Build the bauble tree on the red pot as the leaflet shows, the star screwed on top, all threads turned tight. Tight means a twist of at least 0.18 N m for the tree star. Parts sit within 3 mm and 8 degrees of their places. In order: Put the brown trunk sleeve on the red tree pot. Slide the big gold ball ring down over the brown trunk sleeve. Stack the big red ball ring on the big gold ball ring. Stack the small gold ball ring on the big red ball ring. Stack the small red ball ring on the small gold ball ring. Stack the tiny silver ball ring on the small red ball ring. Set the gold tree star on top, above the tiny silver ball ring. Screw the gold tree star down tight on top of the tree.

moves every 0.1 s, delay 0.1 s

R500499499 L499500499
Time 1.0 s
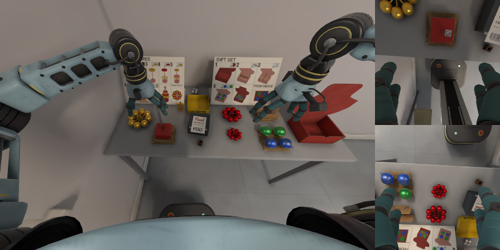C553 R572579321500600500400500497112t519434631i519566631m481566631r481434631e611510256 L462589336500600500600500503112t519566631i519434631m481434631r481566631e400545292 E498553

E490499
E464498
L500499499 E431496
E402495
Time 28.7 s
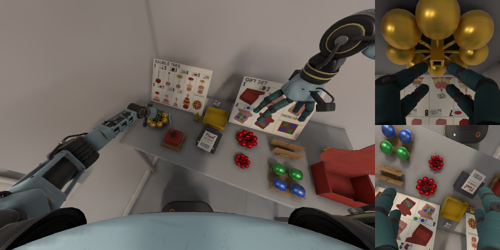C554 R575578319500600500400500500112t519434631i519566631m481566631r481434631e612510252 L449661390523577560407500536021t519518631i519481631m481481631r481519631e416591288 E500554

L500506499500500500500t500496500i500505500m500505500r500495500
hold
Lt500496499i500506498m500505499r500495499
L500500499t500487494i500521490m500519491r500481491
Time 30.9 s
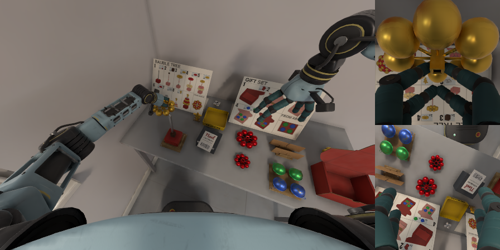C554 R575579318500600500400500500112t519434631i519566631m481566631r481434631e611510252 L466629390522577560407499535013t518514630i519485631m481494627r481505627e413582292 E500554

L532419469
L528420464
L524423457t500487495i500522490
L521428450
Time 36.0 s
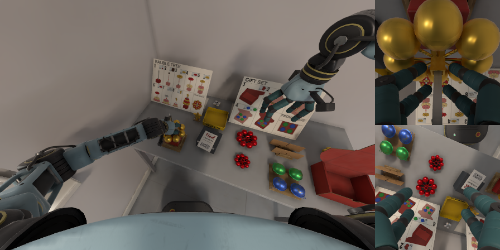C554 R575578319500600500400500500062t519462631i519541632m481541632r481459632e612510253 L480641350524577559407501536031t518524631i519476631m481480630r481520630e401591278 E500554

Rt500511500i500489500m500489500r500511500 Lm500496501r500504501
Rt500512500i500489500m500489500r500511500
Rt500505499i500488499m500488499r500512499 Lm500498501
Rt500506499i500495499m500495499r500505499 Lt500500501
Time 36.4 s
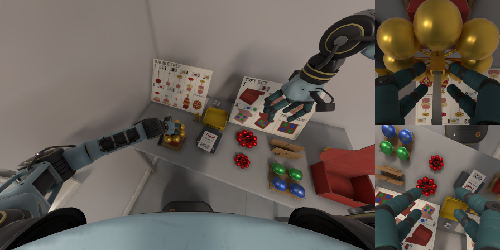C554 R575578319500600500400500500040t519473631i519530632m481530632r481470632e612510253 L480640350524577559407501536031t518523630i519476631m481477631r481523631e401591278 E500554

Rt500504500i500494500m500494500r500506500 Lr500501500
Rt500503499i500496499m500496499r500504499
Rt500511497i500483495m500483495r500517495
Rt500504499i500493498m500493498r500507498
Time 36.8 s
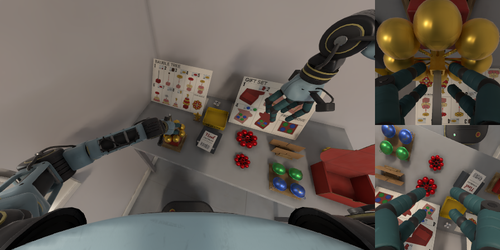C554 R575578319500600500400500500022t519481629i519519629m481519629r481481629e612510253 L480640350524577559407501536031t518523631i519476631m481476631r481524631e401591278 E500554

Rt500511497i500484495m500484495r500516495
Rt500495502i500506503m500506503r500494503 L499498499
Rt500494502 L499495499
L499491498
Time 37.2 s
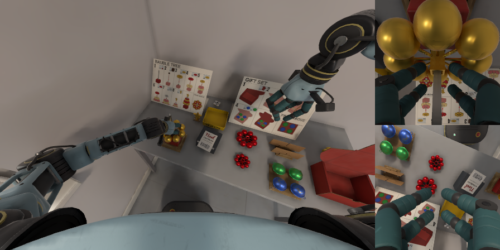C554 R575578319500600500400500500021t519480630i519518630m481518630r481482630e612510253 L480640350524577559407501536031t518523631i519476631m481476631r481524631e401591278 E500554

L499485497
L498477495
L497464493
L497453493
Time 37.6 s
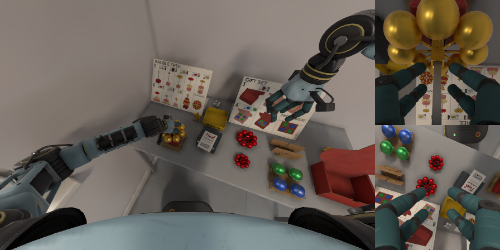C554 R575579319500600500400500500029t519477631i519522631m481522631r481478631e612510253 L479634349524577559407501536031t518523631i519476631m481476631r481524631e400589278 E500554

L498445494
L498441496
L499439498
L500438498
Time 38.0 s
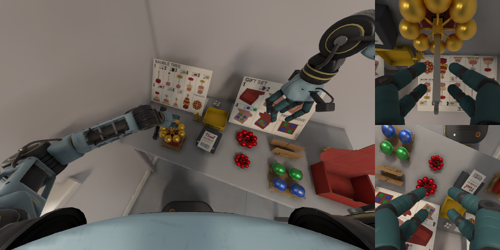C554 R575578319500600500400500500029t519477631i519522631m481522631r481478631e612510253 L479617348524577559407501536031t518523631i519476631m481476631r481524631e398584281 E500554

L500434495496500502500
L499430490490500504500e510468527
L499425481482500507500
L499422472475500510500
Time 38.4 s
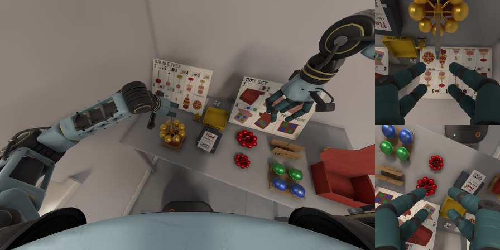C554 R575579319500600500400500500029t519477631i519522631m481522631r481478631e612510253 L478597346521582553407501536031t518523631i519476631m481476631r481524631e400575288 E500554

L499424466472501511500e528444537
L499431463473501511500e522437529
L498448464478501509500e513443518
L497466467484500507500e506454509
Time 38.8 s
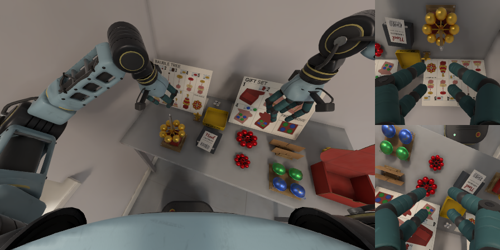C554 R575579319500600500400500500029t519477631i519522631m481522631r481478631e611510252 L478576335512595529407500536031t518523631i519476631m481476631r481524631e406558297 E500554

L497489474489500505500e498471501
L497505482493500503500e494483498
L498510490e494491496
Le497495498
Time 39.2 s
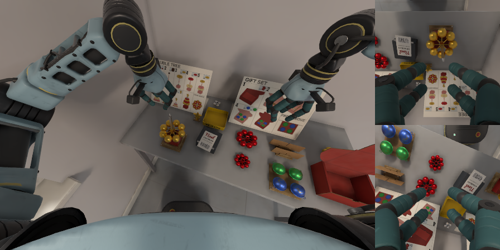C554 R575579319500600500400500500029t519477631i519522631m481522631r481478631e612510253 L477575329507598520407500536031t518523631i519476631m481476631r481524631e406551297 E500554

hold
hold
L500500499
hold
hold
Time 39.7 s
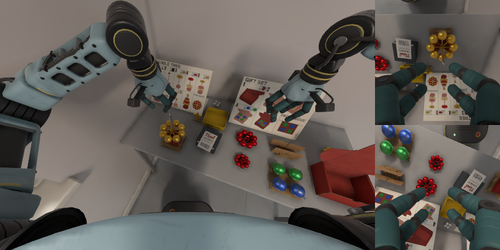C554 R575579319500600500400500500029t519477631i519522631m481522631r481478631e612510253 L477576329507598519407500536031t518523631i519476631m481476631r481524631e405550297 E500554

hold
R499499498
hold
hold
R499499498
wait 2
R498499499
R495500500502498504500
R489501504504494511500e505506497
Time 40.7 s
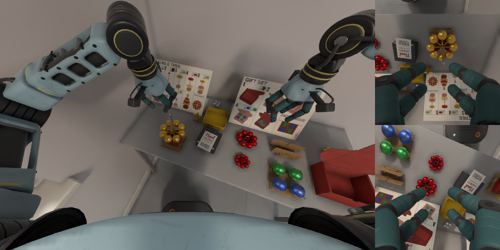C554 R574578318499600500400499500029t519477631i519522631m481522631r481478631e612510252 L477576329507598519407500536031t518523631i519476631m481476631r481524631e405550297 E500554

R481502509508490520500e509510493
R473500516514486528500e512515490
R466494525522483536500e517522487
R463485535532483541500e520529485
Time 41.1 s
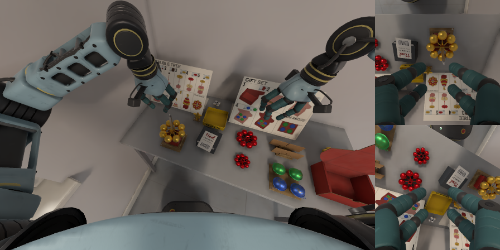C554 R565578324469594512406471482029t519477631i519522631m481522631r481478631e615514250 L477575328508598519407500536031t518523631i519476631m481476631r481524631e405550297 E500554

R466474545543486543500e523536483
R476462555553492542500e523543484
R492454563560502538500e523550485
R514453569562514530500e521556489
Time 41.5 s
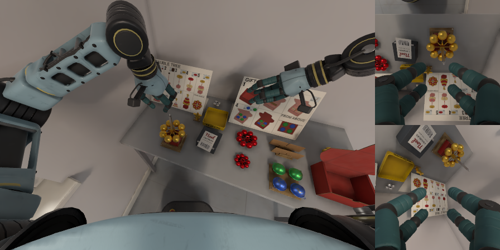C554 R557567342432555548427451452029t519477631i519522631m481522631r481478631e622525245 L477576329508598520407500536031t518523631i519476631m481476631r481524631e405550297 E500554

R537463570559528521500e518560492
R558484566549541510500
R572518557532550501500e509563504
R575556543511554493500e505564509
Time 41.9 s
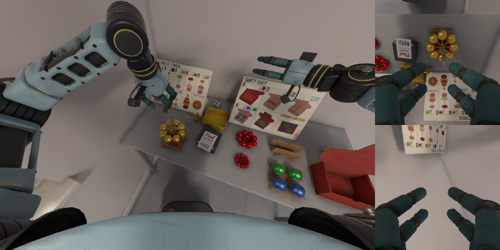C554 R574561363455512588415465462030t519477631i519523631m481523631r481478631e626543243 L477576329508598520407500536031t518523631i519476631m481476631r481524631e405550297 E500554

R566590524492551487500e499560514
R548615504475544482500e495556517
R527624485463533479500e492550520
R510620470457523480500e490543521
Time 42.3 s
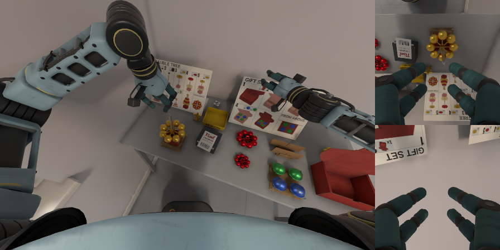C554 R590589367497530595403475505030t519477631i519523631m481523631r481477631e626560247 L477576328507598520407500536031t518523631i519476631m481476631r481524631e405550297 E500554

R501605460455516484500e490534520
R499585456458513490500e491524518
R501563459464512495500e493516514
R502542467473510499500
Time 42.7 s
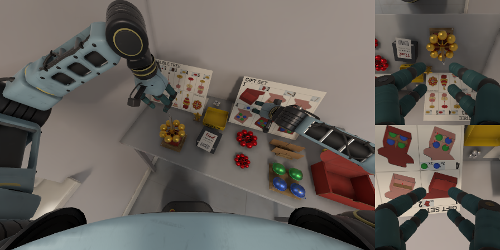C554 R592619355517566573404495527030t519477631i519523631m481523631r481477631e623568252 L477575328507598520407500536031t518523631i519476631m481476631r481524631e405550297 E500554

R502524478482507500500
R501512487
hold
hold
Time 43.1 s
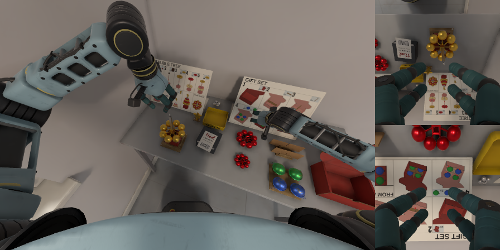C554 R593625350521577561406500533030t519477631i519523631m481523631r481477631e623569254 L477576328507598520407500536031t518523631i519476631m481476631r481524631e405550297 E500554

hold
hold
R499508499
R499519500
R499537500
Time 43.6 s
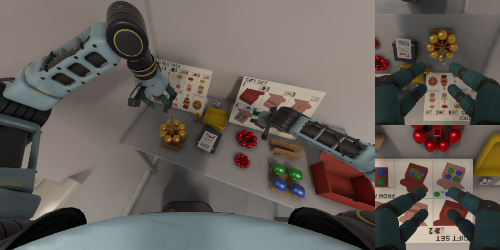C554 R593627350521577560406500534030t519477631i519523631m481523631r481477631e622570254 L477576328507598520407500536031t518523631i519476631m481476631r481524631e405550297 E500554

R499551500
R499561500
R499564500
R499557499
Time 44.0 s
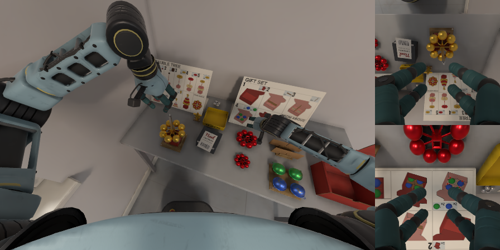C554 R592644351521577560406500534030t519477631i519523631m481523631r481477631e619578255 L477576328507598520407500536031t518523631i519476631m481476631r481524631e405550297 E500554

R499545498
R499527498
R499514498
hold
